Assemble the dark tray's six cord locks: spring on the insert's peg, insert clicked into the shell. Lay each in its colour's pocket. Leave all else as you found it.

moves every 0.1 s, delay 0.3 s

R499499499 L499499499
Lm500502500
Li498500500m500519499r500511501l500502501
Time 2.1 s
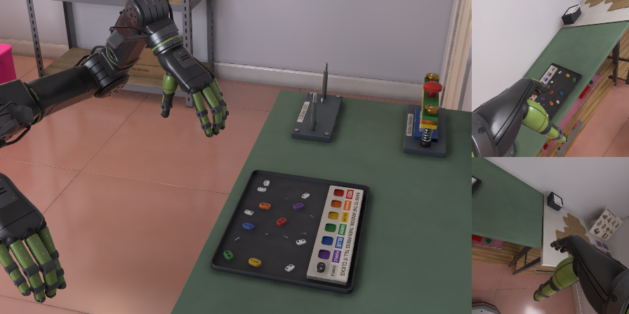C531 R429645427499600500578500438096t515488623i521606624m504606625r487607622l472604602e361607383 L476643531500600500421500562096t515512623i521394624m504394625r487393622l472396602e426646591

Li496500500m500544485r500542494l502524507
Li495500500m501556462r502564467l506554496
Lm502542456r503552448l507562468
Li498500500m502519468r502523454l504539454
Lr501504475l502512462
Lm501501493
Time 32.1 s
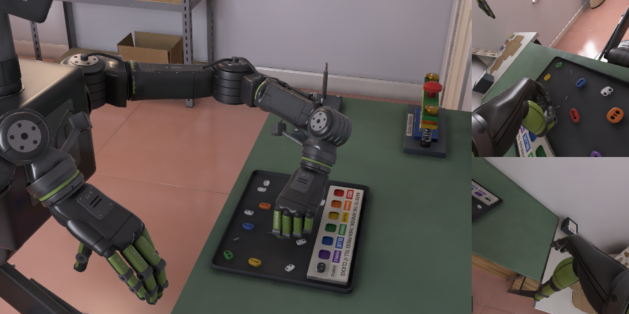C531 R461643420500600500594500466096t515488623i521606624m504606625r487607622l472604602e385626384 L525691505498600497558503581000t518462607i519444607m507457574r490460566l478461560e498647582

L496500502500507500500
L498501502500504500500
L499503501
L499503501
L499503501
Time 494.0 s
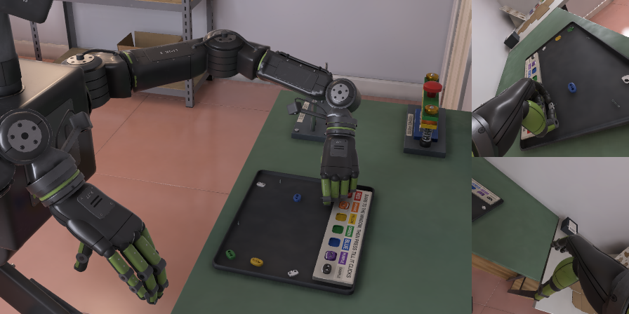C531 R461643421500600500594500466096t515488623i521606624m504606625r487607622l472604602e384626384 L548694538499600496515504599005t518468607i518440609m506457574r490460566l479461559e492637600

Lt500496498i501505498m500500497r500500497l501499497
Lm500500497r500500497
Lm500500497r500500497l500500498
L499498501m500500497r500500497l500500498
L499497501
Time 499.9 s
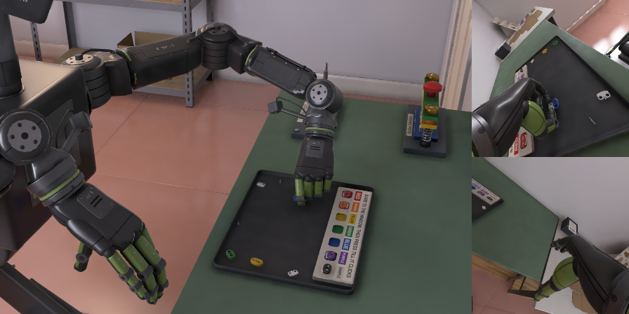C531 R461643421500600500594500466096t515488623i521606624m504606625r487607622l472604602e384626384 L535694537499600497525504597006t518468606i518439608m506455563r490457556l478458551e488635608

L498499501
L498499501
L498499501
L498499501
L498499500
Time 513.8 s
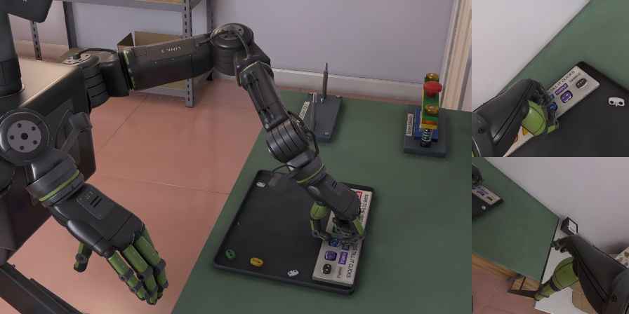C531 R461643420500600500594500466096t515488623i521606624m504606625r487607622l472604602e384626384 L547692500502600498407503538007t517469607i518437608m506456573r490460564l478460557e498627581

L496491500500501500500t500506500i499495500l501501501
L488491497500503500500
L476492493500505500500
L465490490500508500500
L459492488500510500500
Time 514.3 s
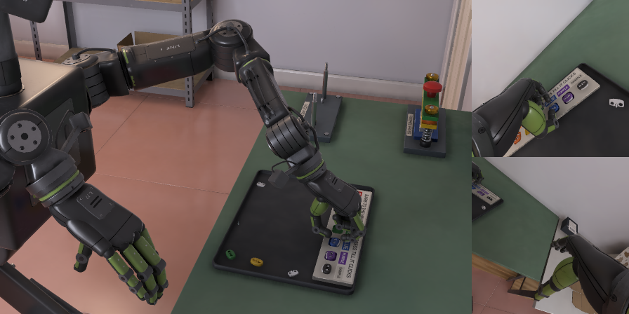C531 R461643420500600500594500466096t515488623i521606624m504606625r487607622l472604602e384626384 L546690500502600498408503539011t517471607i518435608m506456574r490460566l478460559e497624582

L457497487500510500500e499495499
L457503487500510500500e500497496
L456508487500511501500e501500494
L461510489500509501500e502502493
L471509492500507500500
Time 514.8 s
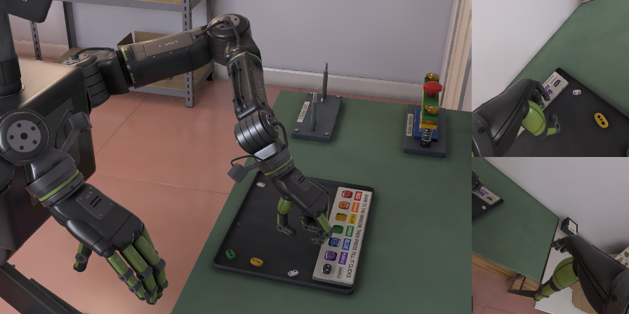C531 R461643420500600500594500466096t515488623i521606624m504606625r487607622l472604602e384626384 L526687494503600497415504553015t518474607i517432608m506456574r490460566l479461559e496622582

L483506495500504500500
hold
hold
L499499501
hold
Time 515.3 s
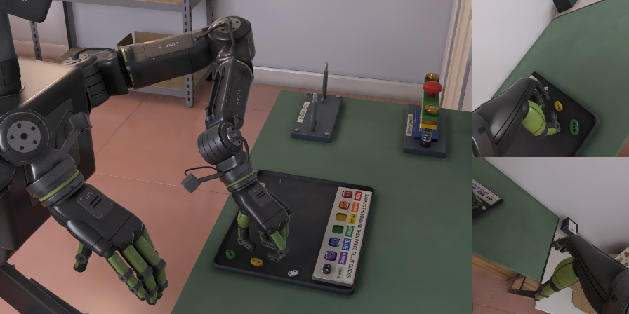C531 R461643420500600500594500466096t515488623i521606624m504606625r487607622l472604602e384626384 L511691489502600498423503563015t518474607i517432608m506456574r490460566l479461559e497623580

hold
L500499501
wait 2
L498501498
L496503495
L496504496
L498504499
L500503501
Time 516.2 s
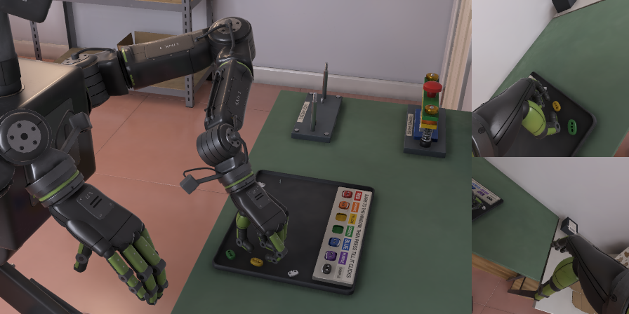C531 R461643420500600500594500466096t515488623i521606624m504606625r487607622l472604602e384626384 L510692488502600497423503563015t518474607i517432608m506456574r490460566l479461559e498624578

L500502502
hold
L499500501
hold
hold
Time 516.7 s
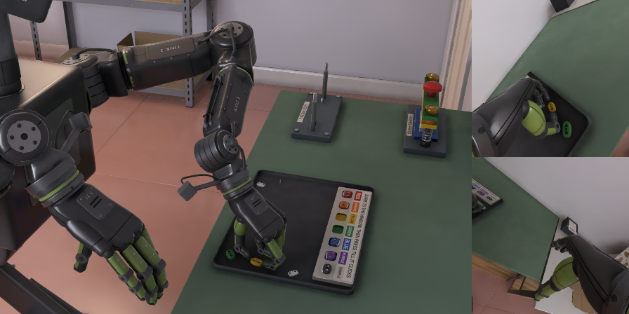C531 R461643420500600500594500466096t515488623i521606624m504606625r487607622l472604602e384626384 L510694487502600497423503563015t518474607i517432608m506456574r490460566l479461559e498625578

hold
Lt500495500i501505500
hold
Li501505500
Lt500498500i500505500
Lt500501499i500502499
Lt500499498i500503498m500500498r500500497l500500498
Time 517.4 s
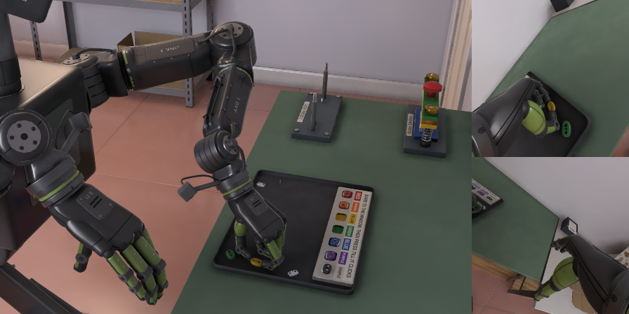C531 R461643420500600500594500466096t515488623i521606624m504606625r487607622l472604602e384626384 L510694487502600497423503563009t518471607i518436608m506456574r490460566l479461559e498625578

Lt500498498m500500497
Lt501495499i501504499m500500497r500500497l501500497
Lm500500497r500500497
Li501505498m500500497r500500497l501499498
Lt500496498m500500497r500500497l500500498
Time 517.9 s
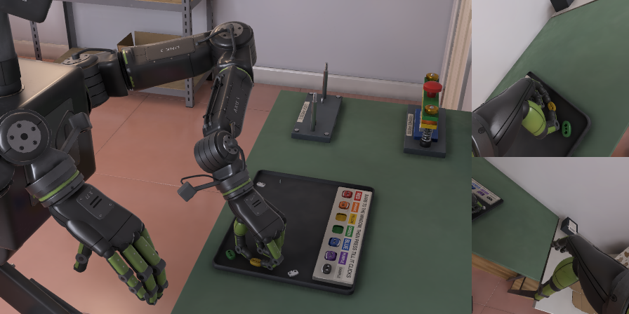C531 R461643420500600500594500466096t515488623i521606624m504606625r487607622l472604602e384626384 L510694487502600497423503563009t518471606i518437607m506456571r490460564l479461557e498625578

Lm500500497r500500497l500500498
L500498501
L500494501m500500497r500499497l500499498
L500489501
L501487506500503500500m500500497l500499498
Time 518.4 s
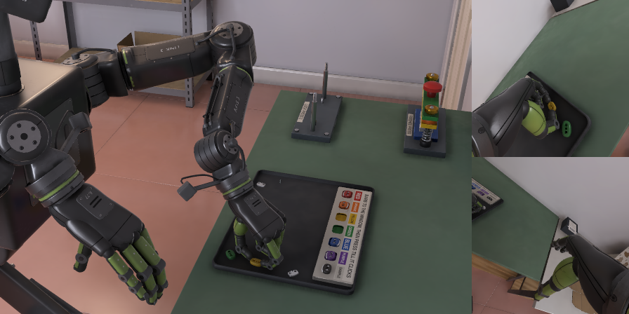C531 R461643420500600500594500466096t515488623i521606624m504606625r487607622l472604602e384626384 L510694487502600498423503563009t518470607i518437608m506456567r490460559l479460554e498625578

L505489514500509500500m500499498r499499498
L510491524500516500500e490493533
L513491533500522500500e485490540
L515489536500524500500m500499499r500498499l500499499e483492541
L515491536500524500500
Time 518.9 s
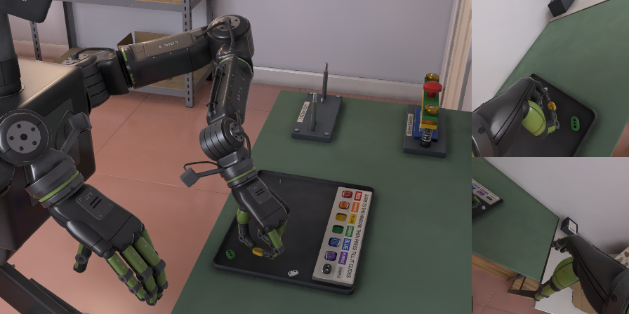C531 R461643420500600500594500466096t515488623i521606624m504606625r487607622l472604602e384626384 L512689492502600498432503573009t518470607i518437608m506455563r490459556l478459552e496622586

L515494534500524500500
L515496533500524499500e490524528
L515499536500526499500e492536525
L516503540501528500500e494536518
L517506543501531500500e496525510
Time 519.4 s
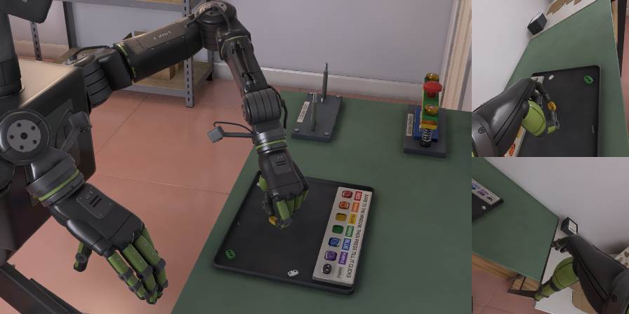C531 R461643421500600500594500466096t515488623i521606624m504606625r487607622l472604602e384626384 L520685511501600497469503595010t518470607i518437608m506454563r490457556l478458551e488625605

L518510545501533500500
L517510540500530500500
L512509530500524500500
L507505519500515500500
hold
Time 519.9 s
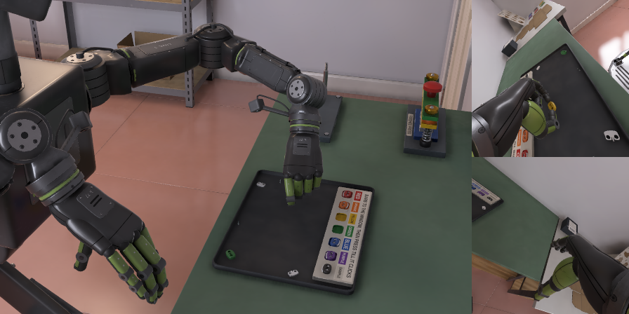C531 R461643421500600500594500466096t515488623i521606624m504606625r487607622l472604602e384626384 L530689533499600497523504597010t518470607i518437608m506454562r490457556l478458551e487638610

L500500501
hold
hold
hold
hold
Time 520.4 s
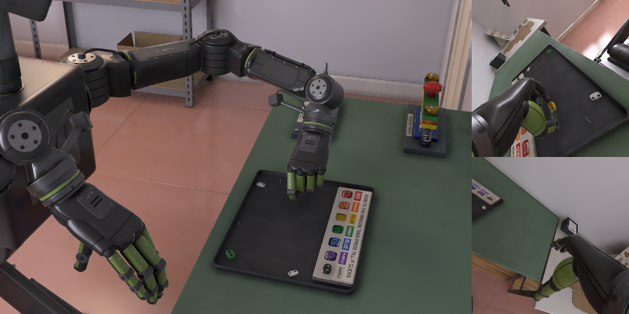C531 R461643421500600500594500466096t515488623i521606624m504606625r487607622l472604602e384626384 L532691538498600496536504593010t518470607i518437608m506454562r490457556l478458551e488640608

hold
L500499500
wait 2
L499499500
L499500500
L499502500500501500500
L498504500
L498505500
L499504500
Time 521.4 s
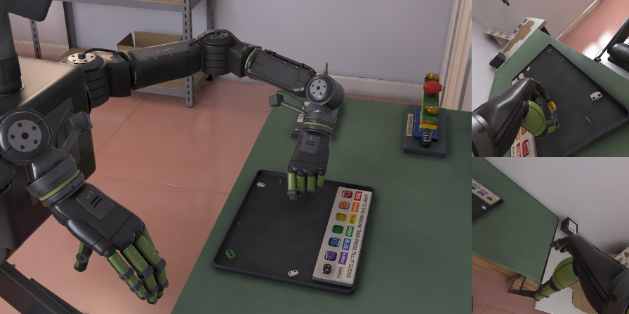C531 R461643421500600500594500466096t515488623i521606624m504606625r487607622l472604602e384626384 L532691538499600497536504593010t518470607i518437608m506454562r490457556l478458551e488640608

L500503500
hold
L499500500
hold
hold
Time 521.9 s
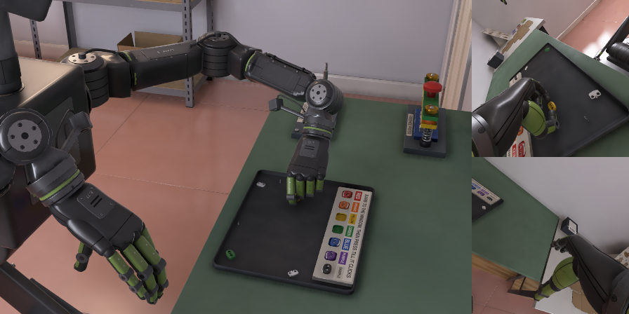C531 R461643421500600500594500466096t515488623i521606624m504606625r487607622l472604602e384626384 L532694538498600497536504593010t518470607i518437608m506454562r490457556l478458551e488641607

Lt499498498
Lt500499500i500502500
Lt500501500i500499500
Lt500504501i500497500
Lt500505501i500495500
Lt500503500m500501503r500502502l500501502
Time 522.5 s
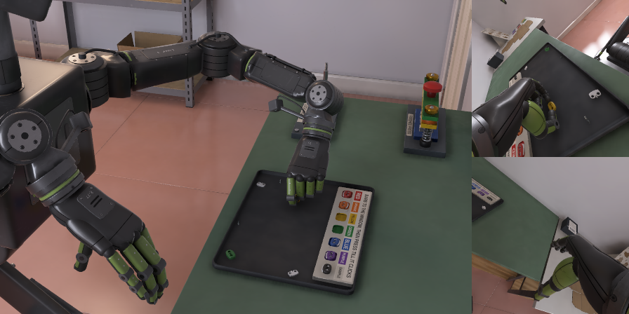C531 R461643421500600500594500466096t515488623i521606624m504606625r487607622l472604602e384626384 L532694538498600497536504593010t518471607i518437608m506454562r490457556l478458551e488641607

Li499498500m500501506r500501504l500501503
Lr500502507l501502506
Lm500500506r500501506l500501504
Lm500500505r500500504
Lt499500500m500501505r500500502l500500502
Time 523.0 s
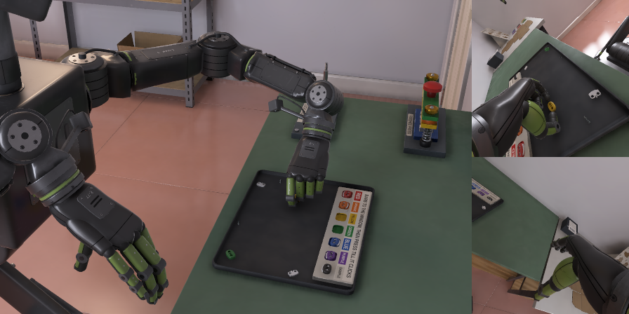C531 R461643421500600500594500466096t515488623i521606624m504606625r487607622l472604602e384626384 L532694538498600497536504593016t518475607i517432608m506456568r490459561l478460555e488641607

Lr500500502
hold
Lm500500501r500500502l501500501
L499498501r500501501l501500501
L499496501
L500492500l500501501
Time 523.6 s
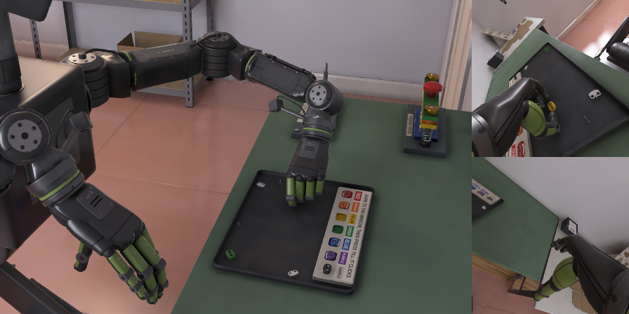C531 R461643421500600500594500466096t515488623i521606624m504606625r487607622l472604602e384626384 L532694538498600497536504593015t517475607i517432608m506457574r490459565l478460558e488641607

L498490501
L492490506500501500500
Re500501500 L483491512500502500500t501495500i501505500e489494516
L472493521500504500500e481494525
L465495527500504500500i501505500
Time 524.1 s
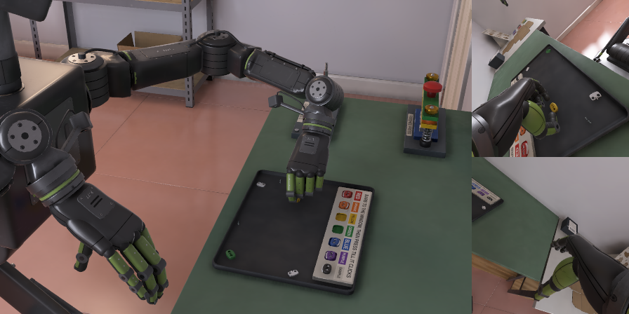C531 R461643421500600500594500466096t515488623i521606624m504606625r487607622l472604602e384626384 L531690539498600497537504593015t517475607i517432608m506457574r490460566l478461559e487640609

L469499524500503500500t500497500
L478503516500503500500
L489503508t500502499i500501499
Lt500499498i500504498m500500499r500500499l501500499
Lt500500499i500502499m499500500r500499500l501500500
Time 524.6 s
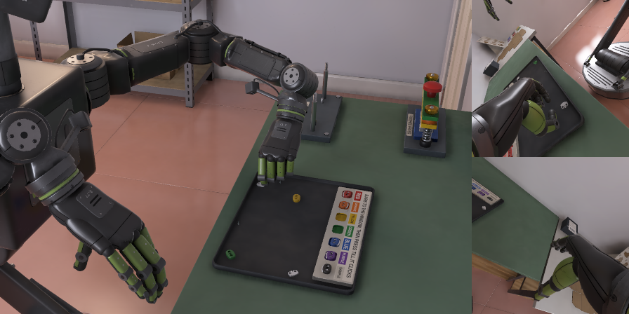C531 R461643421500600500594500466096t515488623i521606624m504606625r487607622l472604602e384626384 L516689550499600497543503590006t518469607i518438608m506457574r490460566l478461559e477639622

Lt500496498i500504498m500500498r500499499l500499499
Lt500500501i500498501m500500501r500500501l500500501
L499499500t500500501
hold
hold
hold
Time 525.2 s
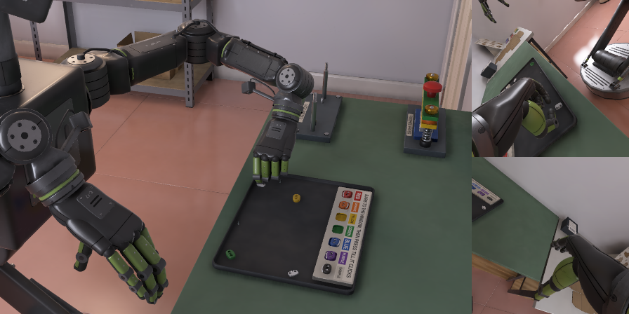C531 R461643421500600500594500466096t515488623i521606624m504606625r487607622l472604602e384626384 L516690550499600497543503590004t518467605i518440607m506457573r490460566l479461559e476639623

L495505502t500501500i499499500
L491509504
L492509504
L497506502
L499503500
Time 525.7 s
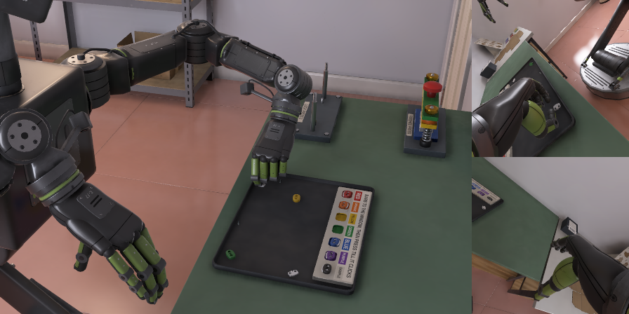C531 R461643421500600500594500466096t515488623i521606624m504606625r487607622l472604602e384626384 L514692551499600497543503590006t518469606i518438608m506457574r490460566l479461560e475640624

L500502499
hold
hold
L499500500
hold
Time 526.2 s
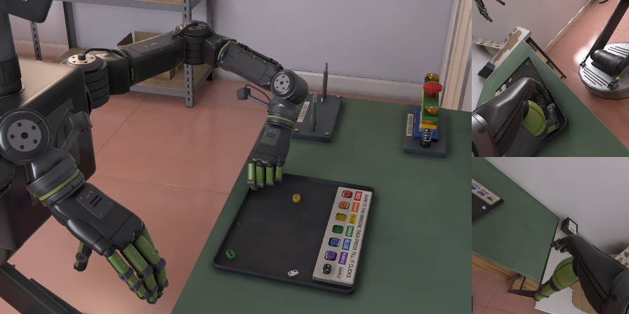C531 R461643421500600500594500466096t515488623i521606624m504606625r487607622l472604602e384626384 L513694552499600497543503590007t518469606i518437608m506457574r490460566l479461560e475640624

hold
hold
L500498500
hold
hold
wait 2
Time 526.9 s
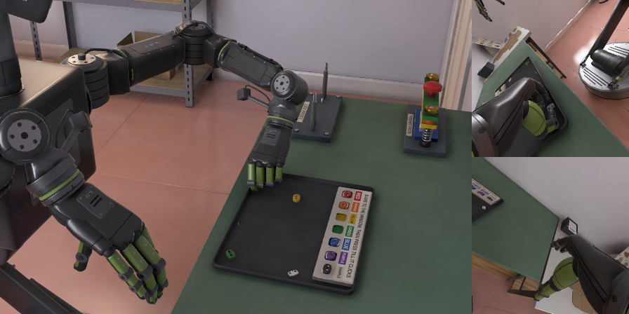C531 R461643421500600500594500466096t515488623i521606624m504606625r487607622l472604602e384626384 L513694552499600497543503590007t518469606i518437608m506457574r490460566l479461560e474640624

L500500500
hold
hold
hold
L499498500
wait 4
L500500500
hold
hold
L499499500
hold
hold
hold
Lt500495500i501505500
hold
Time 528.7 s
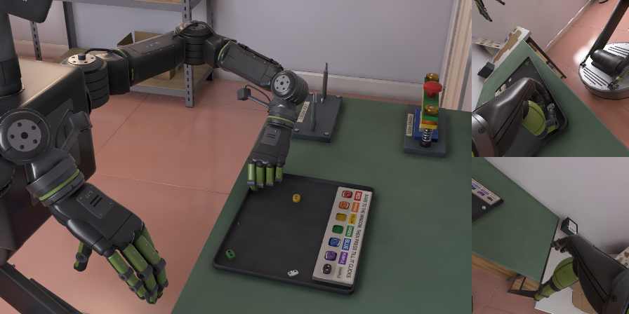C531 R461643421500600500594500466096t515488623i521606624m504606625r487607622l472604602e384626384 L513694552499600497543503590007t518469606i518437608m506457574r490460566l479461560e475640624

Li501505500
Li500505500
Lt500502499i500502499m500500499r500500499l500500499
Lt500501499i500502498m500500497r500500497l500499498
Lt500498499i500503498l501500497
Lt500498499i500502499m500500497r500500497
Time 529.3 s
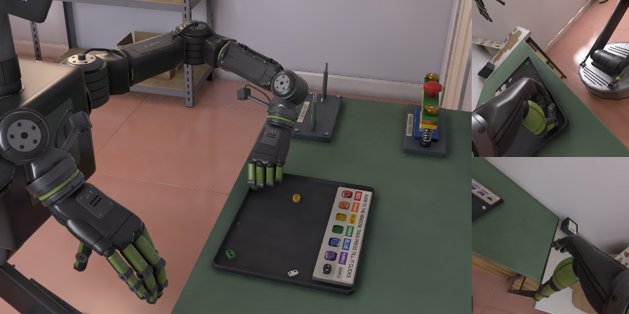C531 R461643421500600500594500466096t515488623i521606624m504606625r487607622l472604602e384626384 L513694552499600497543503590001t517465606i518443609m506457574r490460566l479461560e475640624

Lm500500497r500499498l500500498
Lm500500497r500499498
Li500503499l500499499
Lr500499499l500499499
L500497500
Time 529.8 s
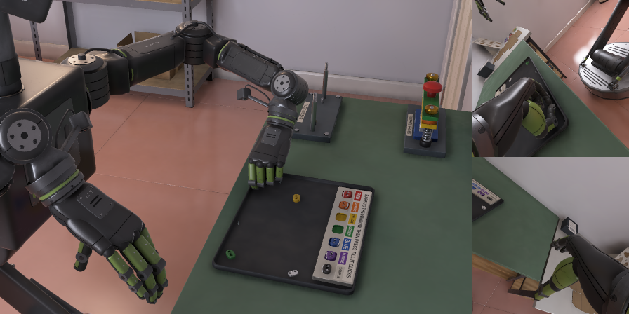C531 R461643421500600500594500466096t515488623i521606624m504606625r487607622l472604602e384626384 L513694552499600497543503590001t517466606i518443608m506456569r490459562l479461556e474640624

L500494500
L499490500
L501490499500496500500
L506492498500490500500
L511493496500482500500
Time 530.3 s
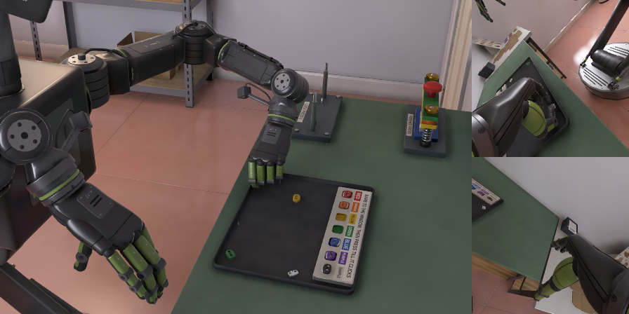C531 R461643421500600500594500466096t515488623i521606624m504606625r487607622l472604602e384626384 L513692552499600497543503590001t517466606i518443608m506457569r490459561l478460555e474640624

L516491494500473500500
Re500500500 L519491493499468500500e493494506
L519492492499466500500
L519493492500466499500
L519495492500466500500
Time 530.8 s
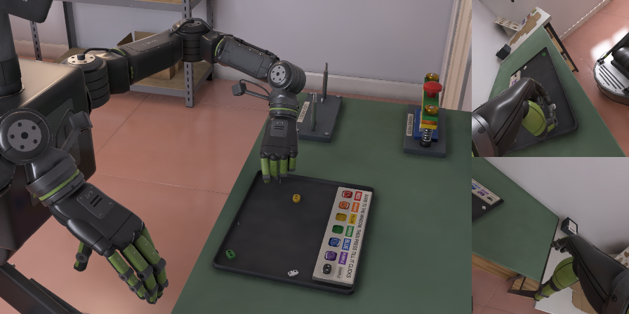C531 R461643421500600500594500466096t515488623i521606624m504606625r487607622l472604602e384626384 L520688549499600497506503600001t517466606i518443608m506457569r490459561l478460555e472638626

L520497492500466500500
L519499492500467500500
L519502492500467500500
L519504492500466500500
L520505492500466499500e515495486
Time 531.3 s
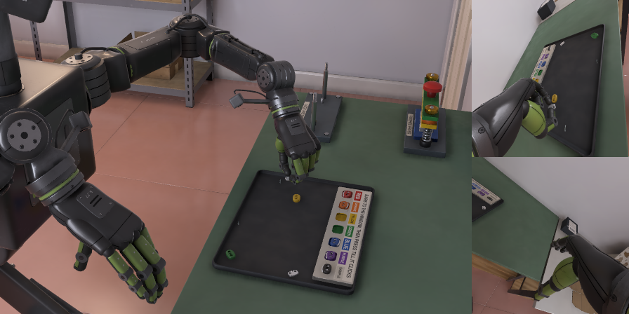C531 R461643421500600500594500466096t515488623i521606624m504606625r487607622l472604602e384626384 L531686545501600497446503584001t517466606i518443608m506457569r490459561l478460555e472636626

L520507492500466499500e519496481
L517506493500470499500e518498481
L513505495500477500500e515499483
L508503497500485500500
hold
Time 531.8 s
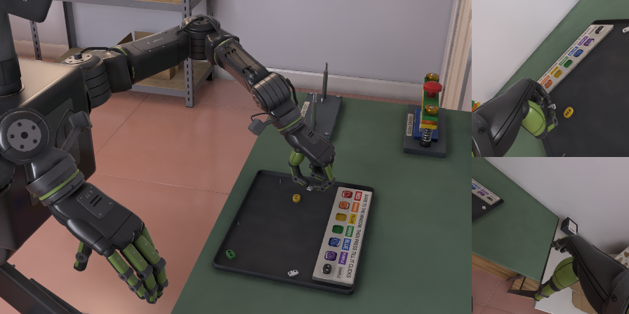C531 R461643421500600500594500466096t515488623i521606624m504606625r487607622l472604602e384626384 L541690541502600499408503538001t517466606i518443608m506457569r490459561l478460555e481635618

hold
hold
hold
hold
L499502501
L500506501499499500500
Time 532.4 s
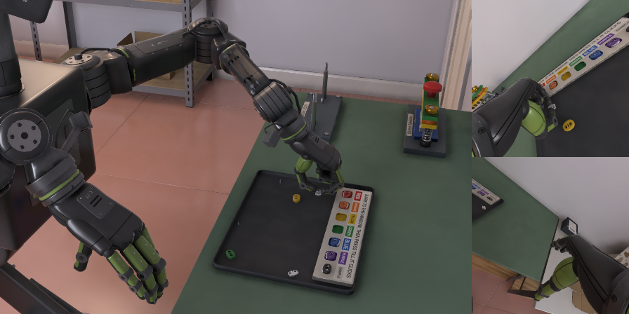C531 R461643421500600500594500466096t515488623i521606624m504606625r487607622l472604602e384626384 L543691540502600499403503526001t517466606i518443608m506457569r490459561l478460555e483635614

L500506500
L500504500
L499503500
L499502500
L499501500
hold
